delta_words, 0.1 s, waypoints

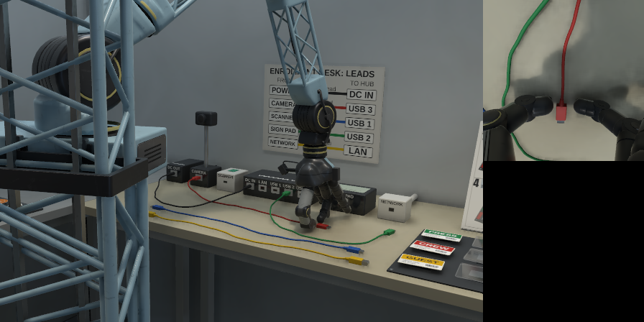R 199 413 1281, 6 100 -1, 57 -3 82, 28, tips 0 -27 158, 30 125 157, 0 24 160, -30 124 158. Camera 419, 0 19 98, 100 -2 0

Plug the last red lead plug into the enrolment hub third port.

R down 4 cw 1 close 1t500500500i500500500m500500500r500502498
